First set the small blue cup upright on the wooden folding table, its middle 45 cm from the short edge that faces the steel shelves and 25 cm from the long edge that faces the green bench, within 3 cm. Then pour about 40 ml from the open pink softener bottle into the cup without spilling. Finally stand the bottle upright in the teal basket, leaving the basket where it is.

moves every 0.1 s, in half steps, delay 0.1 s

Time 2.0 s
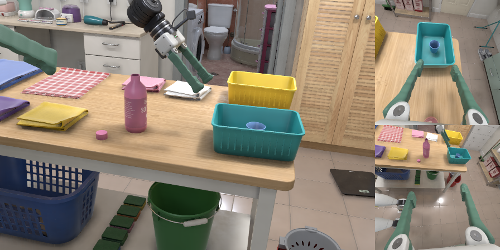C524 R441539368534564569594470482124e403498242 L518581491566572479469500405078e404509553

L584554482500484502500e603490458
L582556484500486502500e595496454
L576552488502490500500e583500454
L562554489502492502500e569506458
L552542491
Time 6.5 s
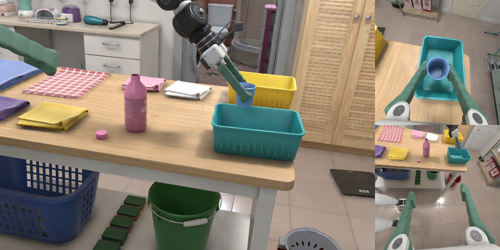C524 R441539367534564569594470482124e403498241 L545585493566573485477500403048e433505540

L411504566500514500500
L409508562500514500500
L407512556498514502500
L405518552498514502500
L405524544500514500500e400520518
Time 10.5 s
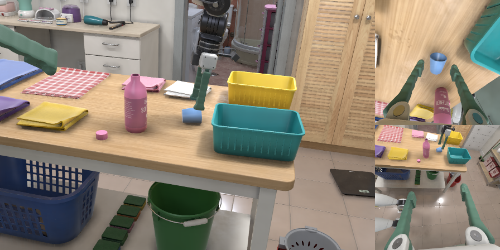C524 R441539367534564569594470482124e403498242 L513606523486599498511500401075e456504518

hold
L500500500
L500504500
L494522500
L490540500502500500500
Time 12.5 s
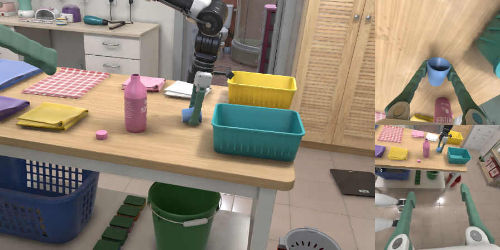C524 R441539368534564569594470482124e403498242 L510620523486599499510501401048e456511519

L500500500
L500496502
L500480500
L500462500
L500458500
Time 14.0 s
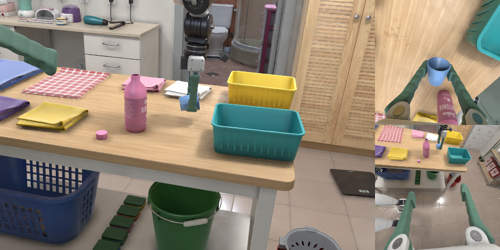C524 R441539367534564569594470482124e403498241 L507609523499600495505495400048e444504531

L480496498485512466500
L478496499485512466500
L476496499487512466500
L476496501487512466500
L478494501489512464500
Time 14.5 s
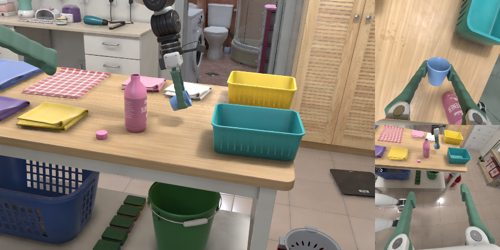C524 R441539368534564569594470482124e403498241 L501607523527595482490484402048e415508550

L478494501489512464500e393524524
L476496501491512464500
L476496501491510464500
L476496501491510464500
L478496501493510464500e416520500
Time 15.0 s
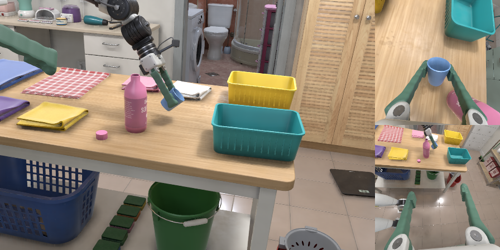C524 R441539368534564569594470482124e403498242 L495606523554579471475482405048e387514556

L478494501493508464500e420524496
L478494503495506466500e430524494
L476494503495506466500e438524491
L478494501495506466500e446528489
L480494500497506468500e452532487
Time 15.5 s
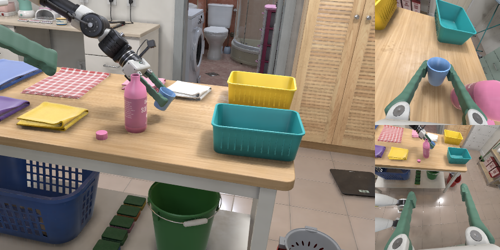C524 R441539368534564569594470482124e403499242 L489604523573557463464488408048e368520555

L478496503497504470500e456536485
L478496503497504470500e458540483
L480498500497504470500e464546481
L482504502497504474500e453574467
L486514502497502478500e447604449
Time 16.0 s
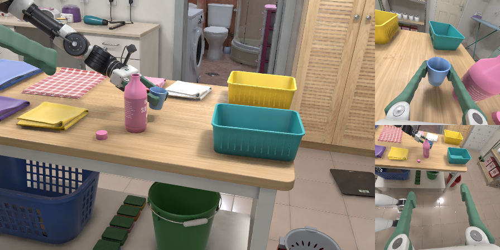C524 R441539368534564569594470482124e403498242 L484603523585534459457497410048e356530551

L488526500498502484500e457606443
L492530498500502490500e479580454
L498532498e495554470
L500530500e501540478
L500528500e504534480
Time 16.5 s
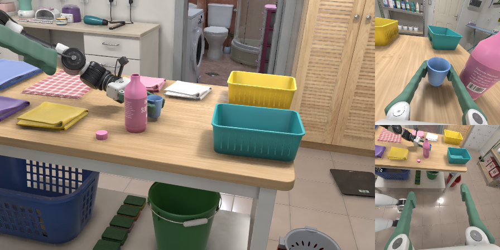C524 R441539367534564569594470482124e403498242 L482611523587524458456501410048e347553539

L500516500e504520488
hold
hold
hold
L500500502500500500518
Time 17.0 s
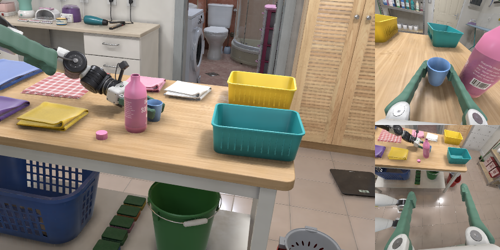C524 R441539368534564569594470482124e403498242 L482614523587524458456501410048e348558536

hold
L500500500
hold
hold
hold
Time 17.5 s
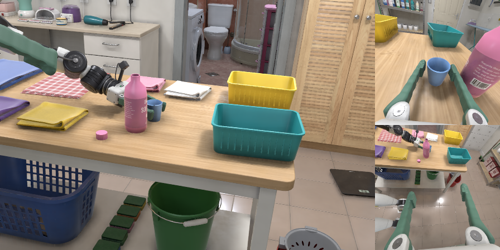C524 R441539368534564569594470482124e403498242 L482614523587524458456501410066e348557536

hold
hold
L480488508
L456476519
L438466521500500504500
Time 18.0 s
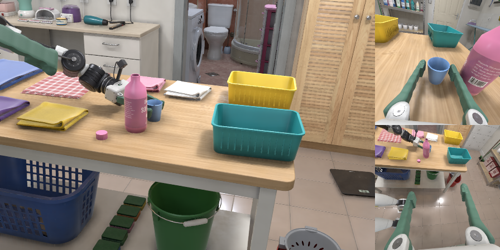C524 R441539368534564569594470482124e403498242 L479612525587525458456501410066e346556536

L428458518502498508500
L424448500506496516500e422430492
L426440484511492524500e416416486
L435436463511492528500e430412488
L445438447511492530500e448400495
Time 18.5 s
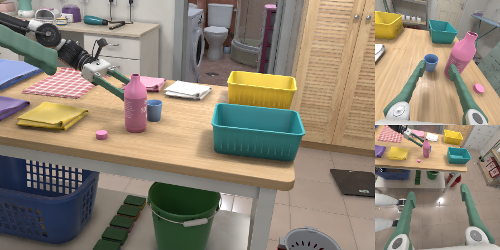C524 R441539368534564569594470482124e403498242 L460598525584540464461500408066e327539535

L461444445511492528500e476384511
L475454447509494524500e503382524
L485466456506496518500e521396526
L491476468504498512500e524422519
L498486482e514460510
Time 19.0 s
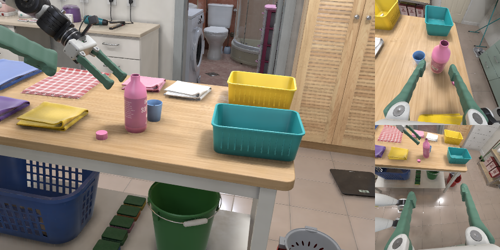C524 R441539368534564569594470482124e403498242 L451586512575561474467500406066e323510538

hold
hold
hold
L512510496500500500532e522498513
L526520491e545494529
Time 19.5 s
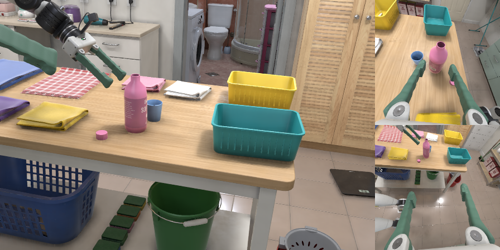C524 R441539368534564569594470482124e403498242 L451585511574561474467500406066e324504539

L532528489e549506531
L532528489
L534528487
L536530487
L538532487
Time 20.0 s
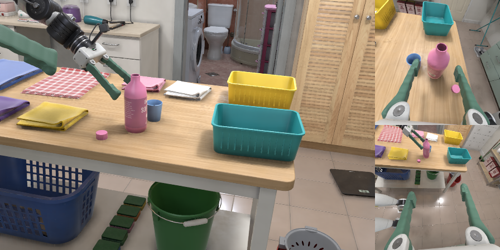C524 R441539368534564569594470482124e403498242 L460592507574562474467500406098e336507546

L540530487
L534526489500500500500e540526515
L524520491e528522509
L512512496
hold
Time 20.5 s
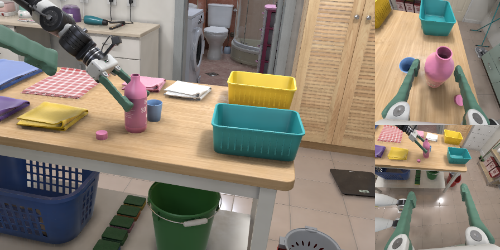C524 R441539368534564569594470482124e403498242 L469599505574561474467500406098e348515551

hold
hold
L500500500500500500460
L500500500500500500460
L500500500500500500460
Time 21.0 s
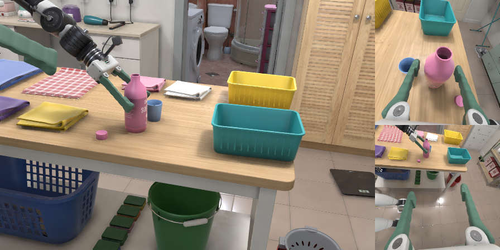C524 R441539368534564569594470482124e403498242 L469600504574561474467500406097e349515551

L500500500500500500460
L500500500500500500460
L500500500500500500460
L500500500500500500490
L500500500500500500490
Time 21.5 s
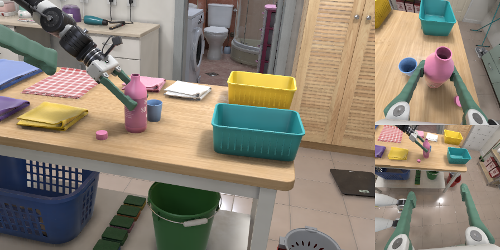C524 R441539367534564569594470482124e403498242 L469600504574561474467500406062e349515551

L500490500500500500490
L500474500
L500464500
L500464500
L498474498
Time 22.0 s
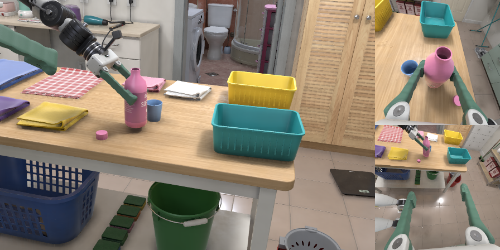C524 R441539368534564569594470482124e403498242 L469594504574562474467500406061e348512551

hold
hold
hold
hold
L504498502496492502500e500512498
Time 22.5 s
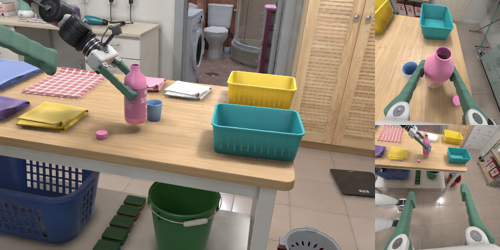C524 R441539368534564569594470482124e403498242 L469592504574561474467500406061e347511551

L508500502490484504500
L510500504486478504500
L512500504484474504500
L514500504484470506500
L514502504484468508500
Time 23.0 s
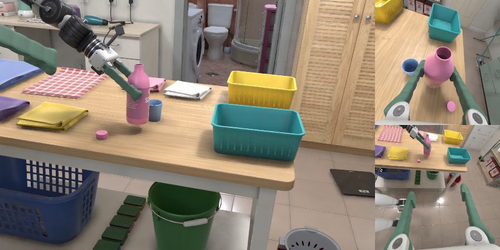C524 R441539368534564569594470482124e403498242 L471592505576562481485488402061e348513551

L514502504482468508500
L514502504482468506500e524508505
L514502504482468506500
L512502504482468506500
L514502504482470506500
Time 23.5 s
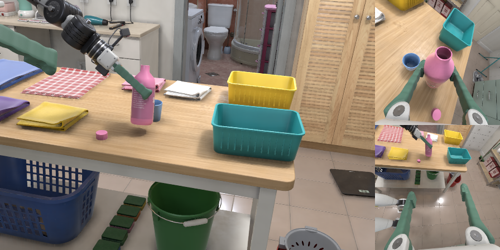C524 R441539368534564569594470482124e403498242 L475593506576565493516472405061e356514553

L514502504482470508500
L514502506482468508500
L512502504482468508500e550496507
L512502504482468506500
L514502504482468506500
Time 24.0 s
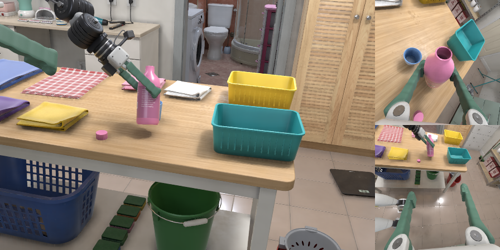C524 R441539368534564569594470482124e403498242 L479594507571570503544459420061e368513556

L514504504482468508500
L514502504482468508500
L512502506482468508500
L512504504482468508500
L512504504482466508500
